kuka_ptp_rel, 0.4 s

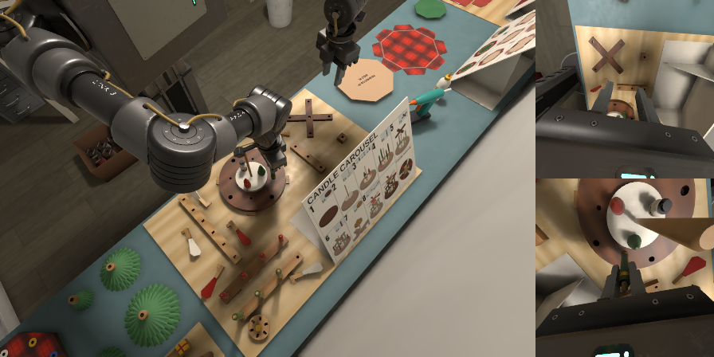R joints 86 1 -116 97 -65 -8 -62, 435 -28 118, 0 0 -100, -93 37 0, 16. L joints 109 35 -115 122 -70 6 69, 450 240 281, 0 0 -100, 96 -28 0, 40. Torso joints 822. Base. Camera 712 -303 877, -31 28 -91, 77 63 -7

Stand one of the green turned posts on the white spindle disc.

R: PTP_REL {A1 -0.06, A2 -0.07, A3 -0.09, A4 -0.12, A5 0.03, A6 -0.14, A7 -0.03}
R: GRIP(29.0)
